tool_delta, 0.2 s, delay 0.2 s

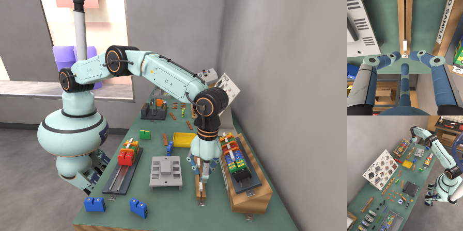R 102 416 418, 0 100 0, 83 0 -56, 22, tips 0 -19 147, 16 10 146, -16 9 147. Base. Camera 1328, 1 44 90, 100 -1 0

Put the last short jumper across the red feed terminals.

R499500527500500501501t500500500i500500500m500500500 B500500500
